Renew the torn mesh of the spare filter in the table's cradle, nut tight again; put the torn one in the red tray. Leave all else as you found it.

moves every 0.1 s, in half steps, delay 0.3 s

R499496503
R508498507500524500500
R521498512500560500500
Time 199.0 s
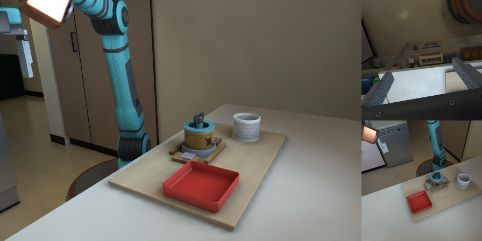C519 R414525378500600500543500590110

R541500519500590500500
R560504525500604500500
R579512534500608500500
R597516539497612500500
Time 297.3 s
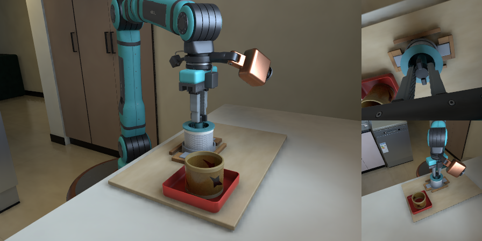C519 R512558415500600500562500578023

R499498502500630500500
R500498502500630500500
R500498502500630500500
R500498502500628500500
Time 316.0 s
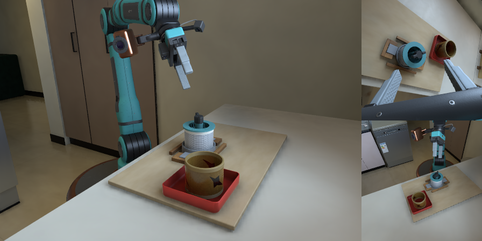C519 R505534429531574440504436423080

hold
hold
hold
hold
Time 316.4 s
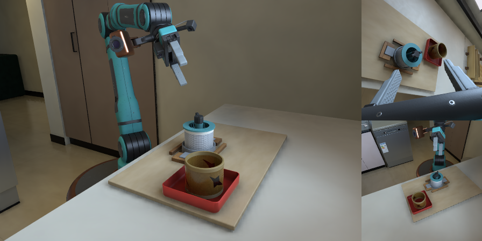C519 R503532433535565433500428430080

hold
hold
hold
hold
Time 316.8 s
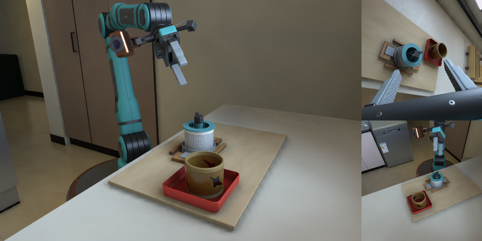C519 R503532433535565433500429430080

hold
hold
hold
hold
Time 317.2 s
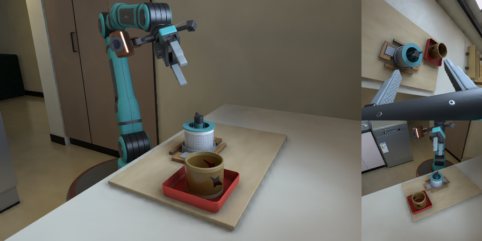C519 R503532433535566433500429430080

done
